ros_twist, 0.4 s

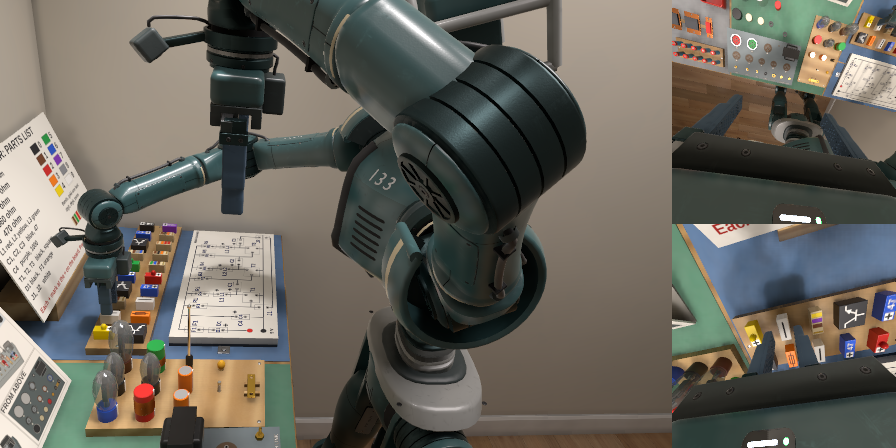R 558 -195 64, 0 0 -100, 0 -100 0, 28. L 313 161 502, 0 0 -100, 0 -100 0, 110. Base. Camera 299 684 724, -17 -87 -45, -98 13 13

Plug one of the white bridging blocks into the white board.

right_twist: {linear: {x: -0.002, y: -0.002, z: -0.062}, angular: {x: 0.00, y: -0.02, z: 0.00}}
right_gripper: {position: 0.000}
left_twist: {linear: {x: 0.000, y: 0.000, z: 0.000}, angular: {x: 0.00, y: 0.00, z: 0.00}}
left_gripper: {position: 0.110}
cmd_vel: {linear: {x: 0.000, y: 0.000}, angular: {z: 0.000}}
